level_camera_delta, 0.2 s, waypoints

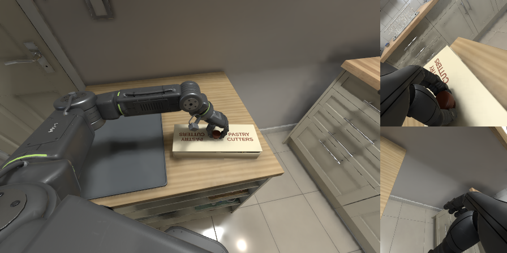R 409 208 223, 0 100 0, 32 0 95, 81, tips 13 -10 103, 18 89 104, 3 90 105, -11 90 102, -24 88 86. L 97 462 336, 0 100 0, -100 0 -4, 19, tips 14 -21 104, 20 -53 106, 5 -53 105, -9 -36 47, -18 -35 42. Base. Head 18 51. Camera 529, 0 77 63, 100 0 0

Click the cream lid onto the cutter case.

R500500500500500500500 L500495500500500500485t501487496i499507498m500506497r500500500l501501501 B500500500
